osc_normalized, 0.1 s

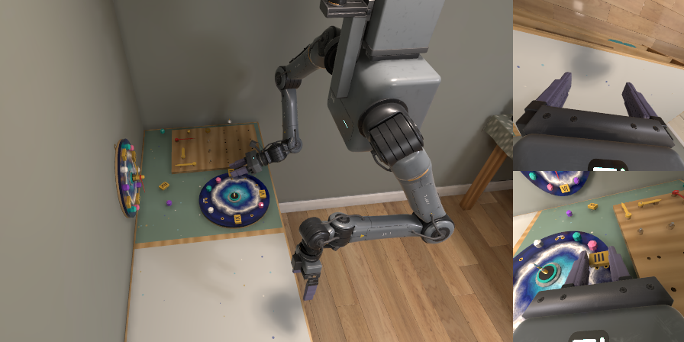R 396 -271 62, 92 0 -40, 0 -100 0, 37. L 246 348 171, 9 18 -98, -8 98 18, 94. Base. Camera 499 887 1233, -12 -69 -71, -99 15 3

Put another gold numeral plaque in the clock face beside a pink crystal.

[0.001, 0.001, -0.032, 0.000, 0.000, 0.000, 0.43, 0.000, 0.000, 0.000, 0.000, 0.000, 0.000, -1.00, 0.000, 0.000, 0.000]
